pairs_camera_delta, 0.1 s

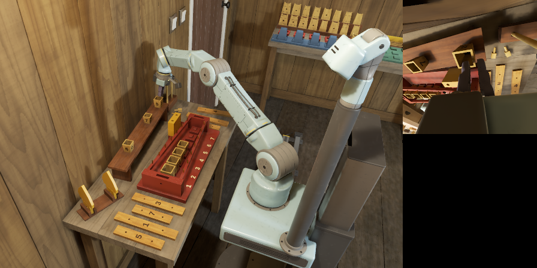R -201 -199 1557, -21 79 57, 30 -51 81, 13. Base. Camera 979, 5 -78 -62

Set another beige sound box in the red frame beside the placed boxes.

position x=-4 y=+14 z=+13 | base forward=+0 left=+0 turn_left=+0.0
